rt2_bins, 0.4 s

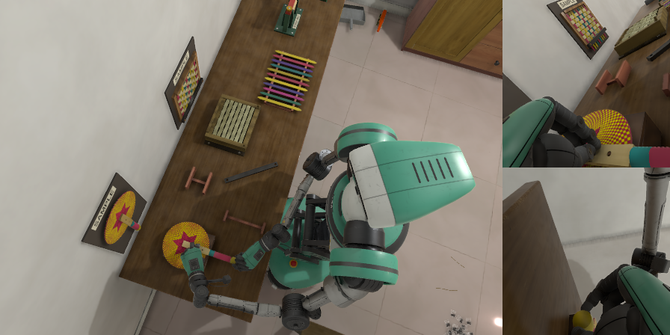R 408 218 51, 73 10 -68, 19 92 34, 8, tips 15 32 124, 15 65 125, 7 45 63, -10 43 56, -22 42 51. L 574 200 68, 19 -38 -90, -40 81 -43, 0, tips 17 -51 122, 25 -54 126, 6 -48 122, -10 -43 56, -22 -42 51. Base. Camera 406 316 1413, 0 -35 -94, -99 -15 5

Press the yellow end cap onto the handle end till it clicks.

0 136 126 128 128 128 128 255 128 128 128 128 128 128 128 128 128 128 128 128 128 128 128 128 128 128 128 128 128 255 128 128 128 128 128 128 128 128 128 128 128 128 128 128 128 128 128 128
